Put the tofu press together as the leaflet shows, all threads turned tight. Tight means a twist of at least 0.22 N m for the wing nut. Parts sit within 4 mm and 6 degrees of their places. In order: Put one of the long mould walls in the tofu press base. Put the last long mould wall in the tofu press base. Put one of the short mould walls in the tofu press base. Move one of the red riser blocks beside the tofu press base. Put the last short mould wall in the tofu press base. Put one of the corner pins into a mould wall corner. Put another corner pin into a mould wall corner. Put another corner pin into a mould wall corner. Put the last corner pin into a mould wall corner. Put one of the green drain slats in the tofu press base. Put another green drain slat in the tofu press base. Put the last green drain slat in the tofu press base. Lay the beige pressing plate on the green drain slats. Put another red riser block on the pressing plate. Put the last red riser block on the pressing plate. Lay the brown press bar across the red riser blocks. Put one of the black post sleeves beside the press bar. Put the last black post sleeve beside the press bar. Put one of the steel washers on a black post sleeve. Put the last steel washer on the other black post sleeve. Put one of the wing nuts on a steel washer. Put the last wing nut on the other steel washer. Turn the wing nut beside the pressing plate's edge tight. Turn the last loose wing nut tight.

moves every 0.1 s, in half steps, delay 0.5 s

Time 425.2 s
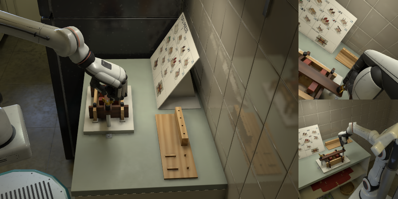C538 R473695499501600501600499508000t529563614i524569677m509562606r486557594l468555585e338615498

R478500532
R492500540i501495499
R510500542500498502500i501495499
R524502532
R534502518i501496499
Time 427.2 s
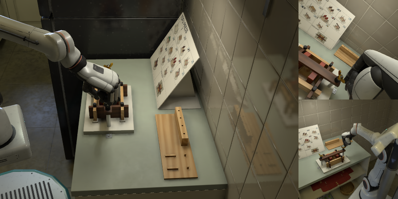C538 R466696493501600500600499508000t529563614i524572678m509562606r486557594l468555585e332616499

R538502510
R540500494i500498500
R532500478i500498499
R522500468
R506498462
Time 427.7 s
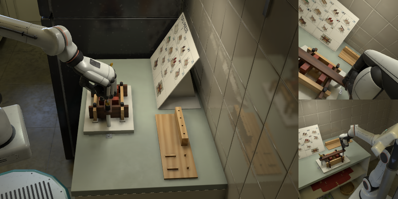C538 R464696502501600500600499508000t529563614i525567676m509562606r486557594l468555585e329617498

R490500458
R474504460
R464506472
R458502492i500497499
R460500510
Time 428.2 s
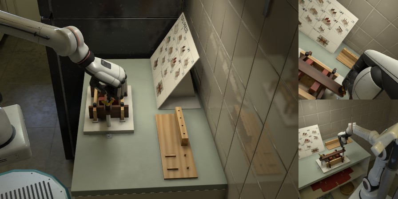C538 R473696500500600500600500509000t529563614i526558673m509562606r486557594l468555585e338615498

R470500526i501495498
R482498534i501495498
R498500538
R514500536
R528500526i499504502
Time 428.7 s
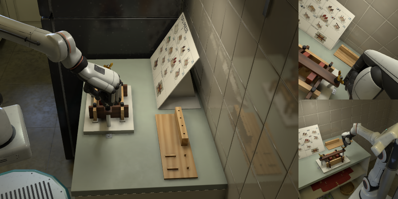C538 R467696493501600500600499508000t529563614i525563675m509562606r486557594l468555585e332616499

R534500514i499507503
R536500498i499505502
R534500484i499503501
R524498472
R512500464i499503501
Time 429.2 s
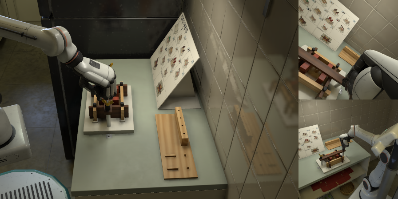C538 R464696502501600500600499508000t529563614i526557672m509562606r486557594l468555585e328617498

R496500462i500502501
R482500464
R472498474
R470498488
R480500496
